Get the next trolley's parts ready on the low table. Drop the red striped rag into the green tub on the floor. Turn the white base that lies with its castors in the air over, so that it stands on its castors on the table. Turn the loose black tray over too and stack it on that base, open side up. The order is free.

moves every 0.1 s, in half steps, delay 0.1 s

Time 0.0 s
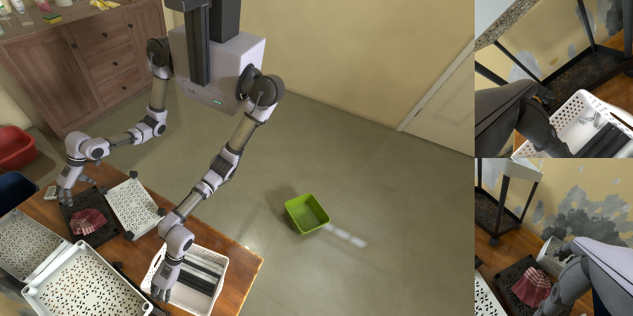C550 R353706367500600500450500414096t515488623i526605624m505606625r484606622l460602603e412682449 L449735294500600500550500586096t515512623i526395624m505394625r484394622l460398603e497676385

hold
R495496496500498500500t500503501i500497501m500496500r500496500l501497501 L507498501499500503500
R488488490500496500500t500505501i500495501m500495500r500495500l501496502 L520492499498502505500
R475476479498490501500t500508501i499492501m500492500r501493500l501495503 L538484498497506511500
R463464468496484502500t500509500i499491500m500491500r501492500l501494503 L553472497495508516500
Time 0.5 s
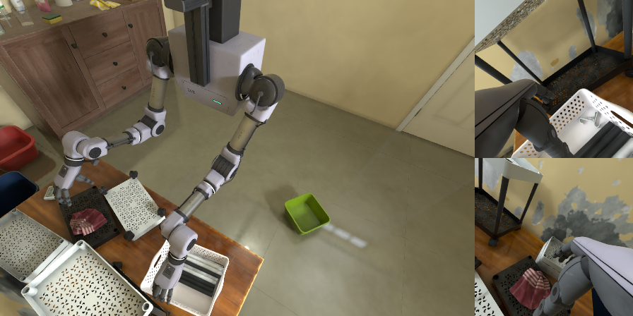C550 R351705366500600500452500412094t515492624i525601626m505602625r484602622l461599605e411681448 L451734294497600499551502586096t515512623i526395624m505394625r484394622l460398603e499677386

R454458461496482502500t500505500m500495500r501490500 L560462502493512522500
R451454458496480502500t500505500i500497500m500495500r500495500 L564450509491518525500
R461462464496484502500m500499500r500497500l500498501 L553440519488524524500
R474474476498490501500t500510501i500496500m500497500 L543434529485526524500
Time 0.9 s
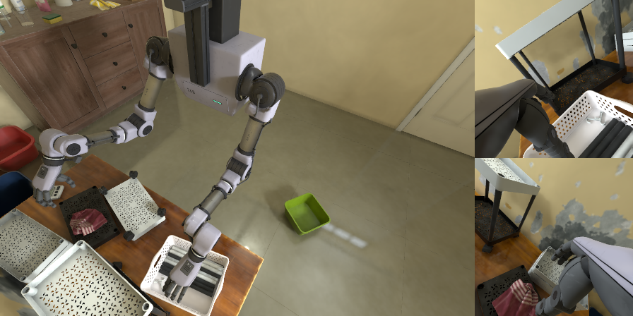C550 R341696357499600497464497407078t515500624i525593626m505594625r485592622l463592608e400675441 L463725295481598494559517579096t515512623i526395624m505394625r484394622l460398603e514683391

R485486490498494501500t500502500i500499500 L531432538486528521500
Rt500503500m500499500r500499500 L522432545487528518500
Rt500509500i500496500m500497500 L511432551487530518500
Rt500498500i500499500m500498500 L505434556486532516500
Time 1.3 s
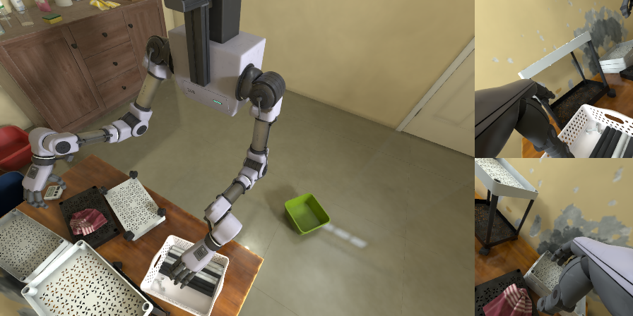C550 R338693355499600496468496405071t515505625i525592626m505592625r485591622l463591608e395672438 L469710303466593488570534563096t515512623i526395624m505394625r484394622l460398603e532685396

Rm500499500 L503434562488532515500
L500436568488532515500
L498436573488532515500
L495438577489534513500
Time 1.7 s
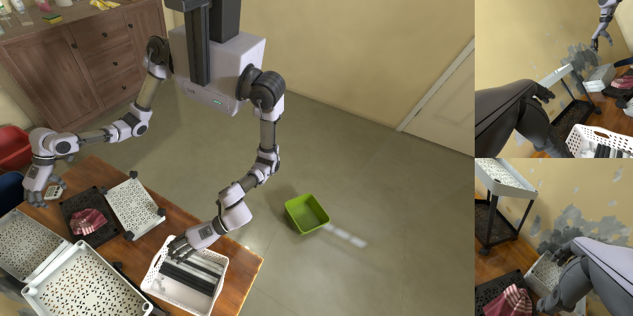C550 R339693355499600496468496405072t515503625i524590626m505591625r485591622l463591608e395672438 L468696317453588488578547541096t515512623i526395624m505394625r484394622l460398603e546684400

L496438582489534513500
L496442583490534512500
L497448581492532511500
L497454572492528511500
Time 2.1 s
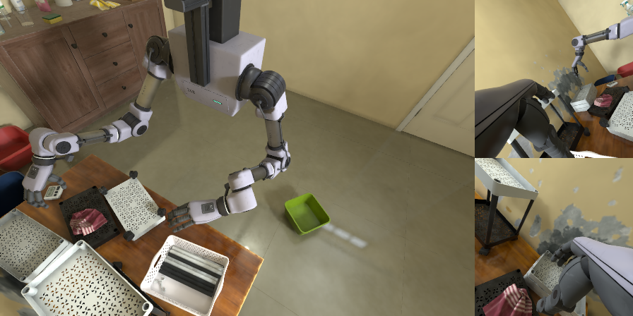C550 R339693355499600496468496405072t515503625i524590626m505591625r485591622l463591608e395672438 L467682335444582493581556517096t515512623i526395624m505394625r484394622l460398603e558682403

L497464558494522510500
L497476538497514506500
L497488520499508503500
L499496507
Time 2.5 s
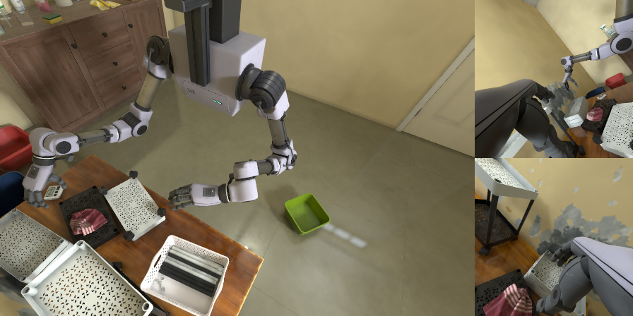C550 R339693355499600496468496405072t515503625i524590626m505591625r485591622l463591608e395672438 L467675346439579497579561503096t515512623i526395624m505394625r484394622l460398603e564679404

L500498500
hold
L500500500
R500504500 L500504500
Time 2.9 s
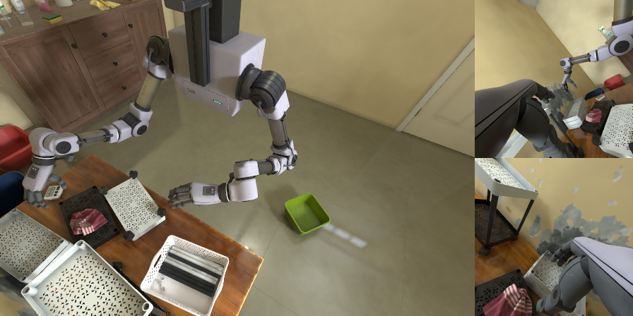C550 R339693355499600496468496405072t515503625i524590626m505591625r485591622l463591608e395672438 L467675346439579498579561503096t515512623i526395624m505394625r484394622l460398603e565679404

R500512500e499512498 L500512500e502512499
R500524500e499524498 L500524500e501524497
R500536500e499536498 L500536500e501536497
R500544500e500540500 L500544500e500540500
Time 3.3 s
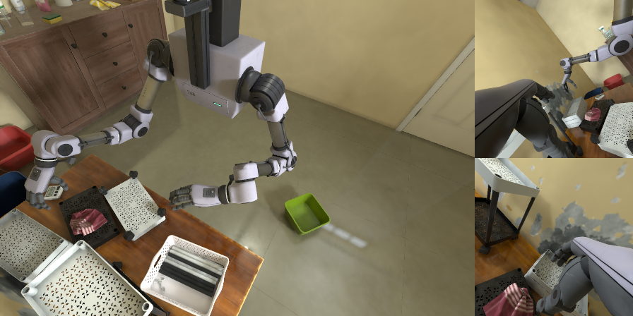C550 R339697355499600496468496405072t515503625i524590626m505591625r485591622l463591608e395675438 L467679346439579498579561503096t515512623i526395624m505394625r484394622l460398603e565682404

R500554500e503544501 L500554500e500544504
R500548500e503542501 L500548500e499542503
R500544500e500542500 L500544500e500542500
R500540500e500542500 L500540500e501542497
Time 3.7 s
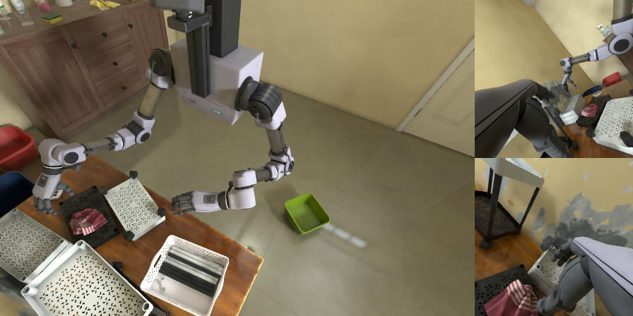C550 R339708355499600496468496405072t515503625i524590626m505591625r485591622l463591608e396684438 L467689346439579498579561503096t515512623i526395624m505394625r484394622l460398603e565691405

R500540500e500542500 L500542500e501542497
R500542500e500542500 L500542500e500542500
R500542500e500540500 L500542500e500542500
R500542500e500540500 L500542500e500540500
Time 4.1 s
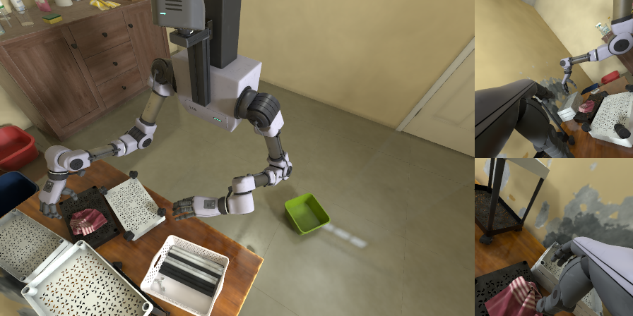C550 R339717355499600496468496405072t515503625i524590626m505591625r485591622l463591608e396693438 L467699346439579498579561503096t515512623i526395624m505394625r484394622l460398603e565700404

R500538500e500540500 L500538500e501540497
R500542500e500542500 L500542500e500542500
R500540500e500540500 L500540500e499542498
R500542500e500542500 L498542501e499542498
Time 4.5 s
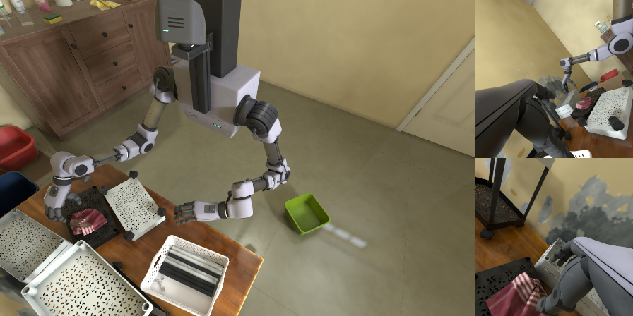C550 R339726355499600496468496405072t515503625i524590626m505591625r485591622l463591608e396702438 L467708346439579498579561503096t515512623i526395624m505394625r484394622l460398603e565709404

R500540500e500540500 L498540501e501540497
R500540500e500540500 L500540500e501540497
R500538500e499540498 L500538500500500500500e503540496
R500530500e496538497 L500530500e503540494
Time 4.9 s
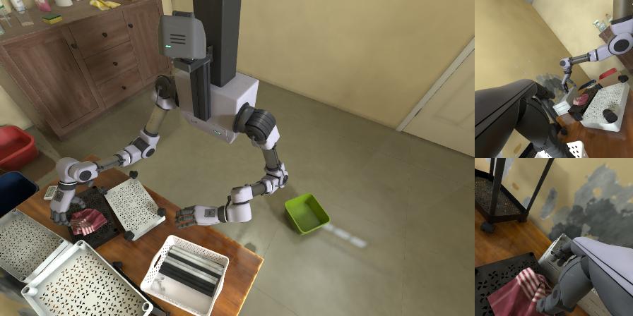C550 R339734355499600496468496405072t515503625i524590626m505591625r485591622l463591608e396711438 L467716346439579498579561503096t515512623i526395624m505394625r484394622l460398603e564718404

R500520500e496530497 L500522500e503532492
R500508500
hold
hold
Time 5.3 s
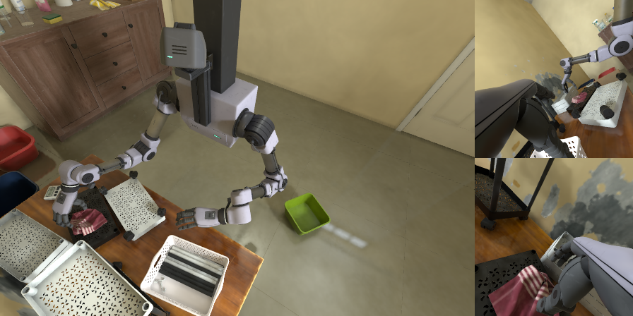C550 R339738355499600496468496405072t515503625i524590626m505591625r485591622l463591608e395717438 L467720346439579498579562503096t515512623i526395624m505394625r484394622l460398603e565724403

R500502500
hold
R500502500
R497512499
R496524500
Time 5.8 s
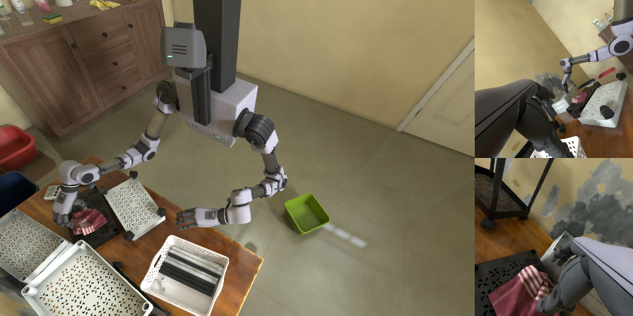C550 R338738355499600496468496405072t515503625i524590626m505591625r485591622l463591608e395717438 L467720346439579498579562503096t515512623i526395624m505394625r484394622l460398603e565724404

R491542500
R488558502i500499500m500498500r500498500l500499501
R487564500t500501500i500500499m500499500l500498501
R488564499t500508500i500497500m500498500r500497500l501498501
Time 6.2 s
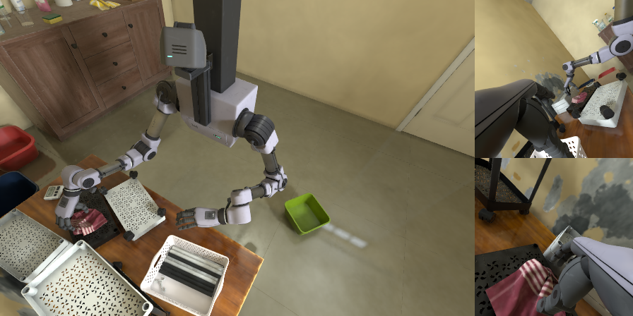C550 R336748355499600496468496405072t515503625i524590626m505590625r485590622l463589609e396717439 L467720346439579498579562503096t515512623i526395624m505394625r484394622l460398603e565724404

R493554499t500502500i500498500m500498500
R496544502t500503500i500496500m500498500
R498532501t500498500i500499500m500499500
R500520500
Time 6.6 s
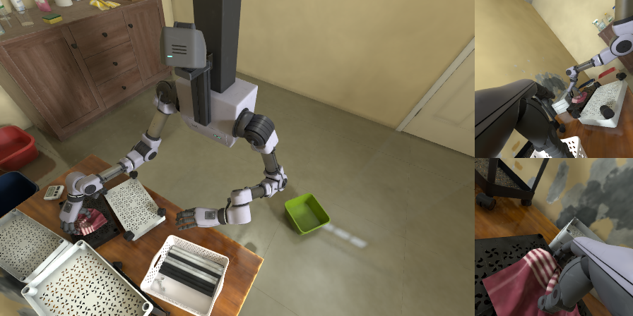C550 R335759355499600496468496405065t515507625i524587625m505588625r486588622l463587610e397718439 L467720346439579498579562503096t515512623i526395624m505394625r484394622l460398603e565724404

Ri500501500
Rt500503500i500496500m500497500r500497500l500498500
R503512505t500504500i500495500m500495500r500495500l501496500
Ri499495500m500495500r500495500l501498499
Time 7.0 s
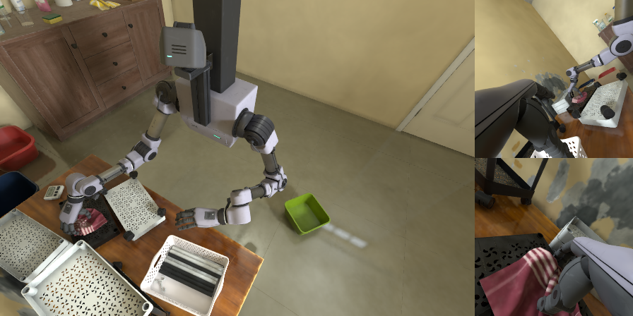C550 R334759355499600496468496405066t515505624i524585625m505586625r486586622l464585610e397718438 L466720346438579498579562503096t515512623i526395624m505394625r484394622l460398603e565724404

Rt500505500i500495500m500495500r500495500
Rt499505500i500495500m500495500r500495500
Rt499506500i500495500m500495500r500495500l500498499
Ri500495500m500495500r500495500l501494500
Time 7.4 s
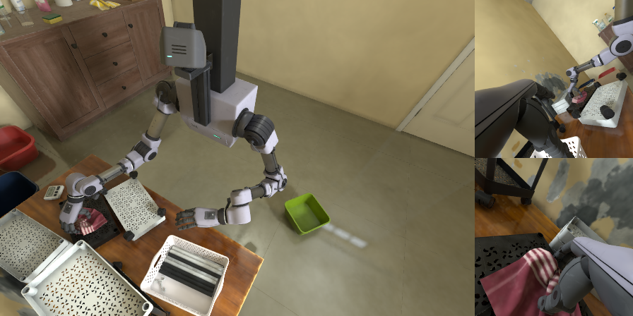C550 R334759355499600496468496405058t515507624i523580625m505580625r486579622l464584609e397718438 L466720346438579498579562503096t515512623i526395624m505394625r484394622l460398603e565724404

Rt500506500i500495500m500495500r500495500l501494500
Rt500506500i500495500m500495500r500495500l501494500
Rt501506500i500495500m500495500r500495500l501494500
Rt501507500i500495500m500495500r500495500l501494500
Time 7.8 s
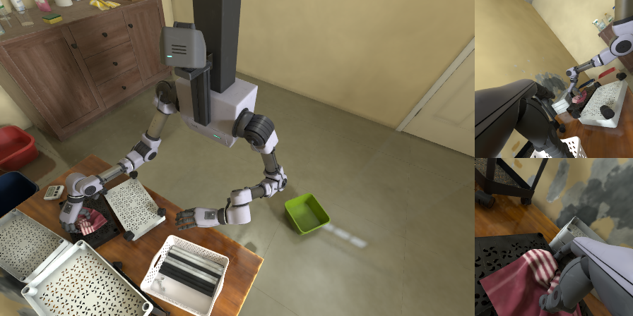C550 R334759355499600496468496405050t514510624i523575625m505574625r487573622l466576609e397718438 L466720346438579498579562503096t515512623i526395624m505394625r484394622l460398603e565724404

Ri500495500m500495500r500495500l501494500
Rt501506500i500496500m500495500r500495500l501495500
Rt500506500i500496500m500495500r500495500l501495500
Rt500506500i500496500m500495500r500495500l501496500
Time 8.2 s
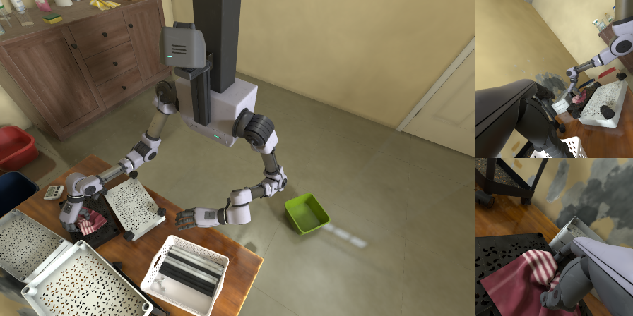C550 R334759355498600496468496405040t515514624i523570625m505568625r487567622l467568609e397718438 L466720346438579498579562503096t515512623i526395624m505394625r484394622l460398603e565724404

Rt500506500i500496500m500495500r500495500l501496500
Rt501506500i500496500m500495500r500495500l501496500
Rt501506500i500496500m500495500r500495500l501496500
Rt501506500i500496500m500495499r500495500l501496500
